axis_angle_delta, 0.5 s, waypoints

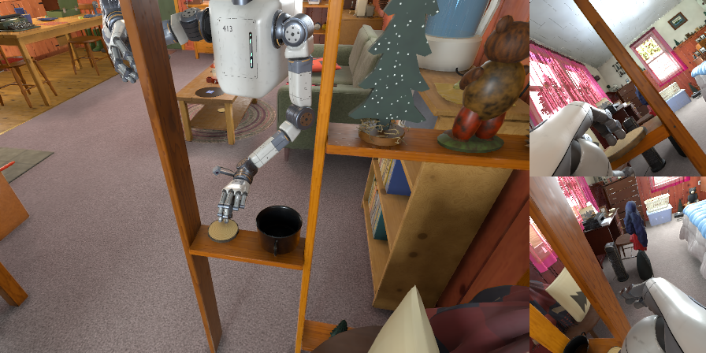R 423 -65 1081, -7 82 -58, 100 6 -3, 96, tips 15 -12 123, 21 106 124, 4 106 125, -13 107 122, -28 104 102. L 450 113 650, 76 16 -63, -61 -16 -78, 36, tips 15 -22 124, 24 -73 125, 6 -72 125, -10 -40 66, -21 -39 59. Camera 993 485 1270, -74 -33 -58, -40 92 -1

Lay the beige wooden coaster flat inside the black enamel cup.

right position: 0.0 0.0 0.0
left position: 0.7 0.4 -0.1; rotation: 0.21 -0.98 0.01 8.2; gripper: 2.2; thumb: 0.0 -0.8 0.0; index: 0.0 0.7 0.0; middle: 0.0 0.7 0.0; ring: 0.0 0.0 -0.1; little: 0.0 0.0 0.1
